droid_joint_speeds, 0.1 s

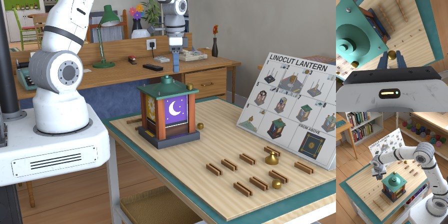R joints -27 24 107 0 48 -131, 506 227 1051, 0 0 -100, 37 93 0, 24. Torso joints 572. Base. Camera -30 -1060 1368, 34 88 -33, 93 -37 -3

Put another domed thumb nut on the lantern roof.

[0.09, -0.21, 0.26, 0.00, -0.05, -1.25, 0.88, -0.001, 0.000, 0.000, 0.00]
